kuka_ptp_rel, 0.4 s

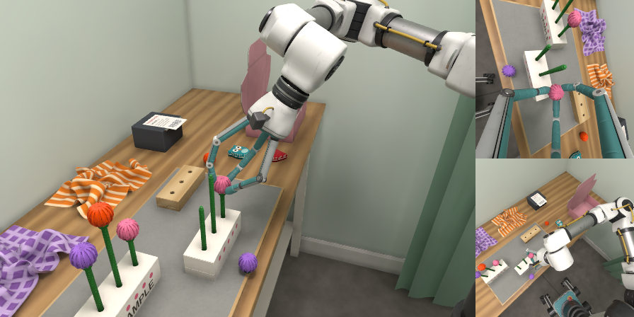R joints 106 32 -86 121 -107 78 -57, 503 52 963, 46 26 -85, 79 -55 26, 25, tips 0 -17 198, 20 10 200, -13 11 199. Torso joints 269. Camera 205 543 1362, 41 -75 -51, -88 -48 -1

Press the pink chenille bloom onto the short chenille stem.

PTP_REL {A1 1.05, A2 0.05, A3 -0.81, A4 0.00, A5 0.56, A6 -0.67, A7 0.19}
GRIP(10.0)
SET_thumb({thumb_x 0.0, thumb_y -4.5, thumb_z 1.4})
SET_index({index_x 9.3, index_y 3.6, index_z 3.5})
SET_middle({middle_x -5.2, middle_y 5.7, middle_z 2.6})
